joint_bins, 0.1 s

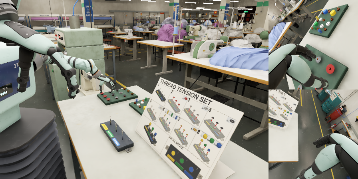R joints 105 94 -65 111 -117 98 -166, 468 -309 1225, 0 0 -100, 100 0 0, 81, tips 13 -10 103, 18 89 104, 3 90 105. L joints -40 67 28 127 62 -63 61, 307 504 888, 2 1 -100, -93 -37 -2, 60, tips 13 -3 105, 20 -73 106, 5 -77 105. Torso joints 251. Base. Camera 664 -575 1336, -14 92 -37, 99 15 -1

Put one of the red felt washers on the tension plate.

128 128 128 128 128 128 128 255 128 128 128 128 128 128 128 128 128 132 128 121 124 125 136 119 130 128 127 128 128 128 128 128 131 128 128 128 128 128
